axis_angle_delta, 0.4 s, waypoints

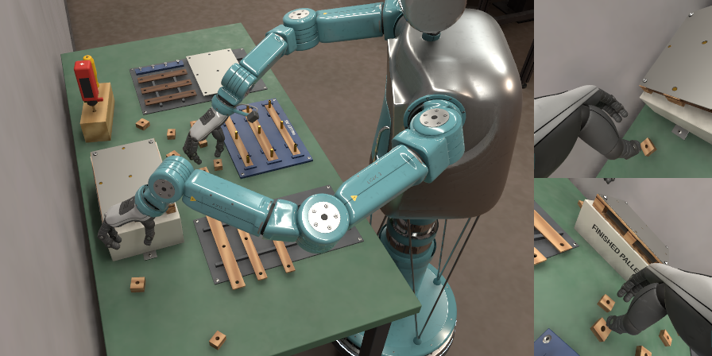R 585 54 53, -1 1 -100, 86 50 0, 38, tips 15 20 124, 21 73 126, 4 74 125. L 671 410 130, 2 0 -100, -99 -13 -2, 47, tips 15 -16 124, 21 -78 125, 4 -78 125. Base. Camera 315 1086 1016, 8 -71 -70, -99 -11 0

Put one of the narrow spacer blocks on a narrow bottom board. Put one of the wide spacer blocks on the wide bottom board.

right position: 0.9 2.2 -1.6; rotation: -0.63 -0.78 0.00 0.7; gripper: 4.0; thumb: -0.1 -0.1 0.0; index: 0.0 0.2 0.0; middle: 0.0 -0.1 0.0
left position: 0.5 2.2 -5.9; rotation: -0.05 0.44 0.89 1.1; gripper: 4.7; thumb: 0.0 0.0 0.0; index: 0.0 0.0 0.0; middle: 0.0 0.0 0.0
